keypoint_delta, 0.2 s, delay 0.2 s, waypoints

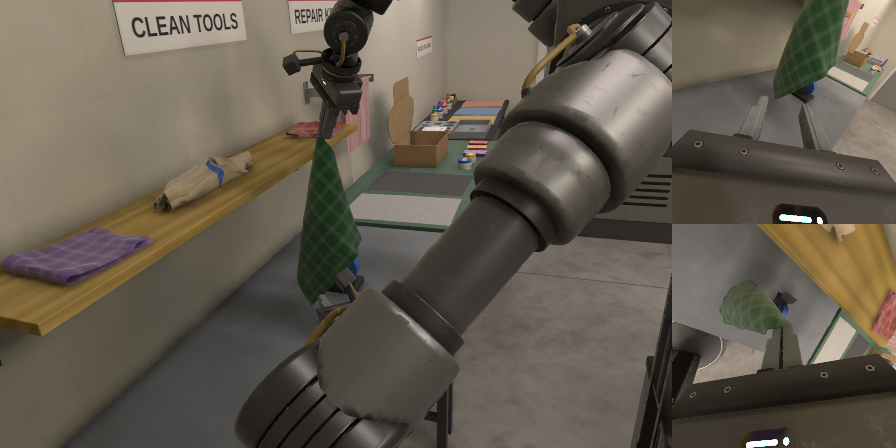R -35 197 941, -26 88 39, -37 -47 80, 2. L -29 442 735, -30 16 94, 95 0 30, 42. Base. Camera 637, -3 38 92, 100 8 0

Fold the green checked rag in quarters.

R507471493481495496491501492 L498498505500480502500480502 B500500500
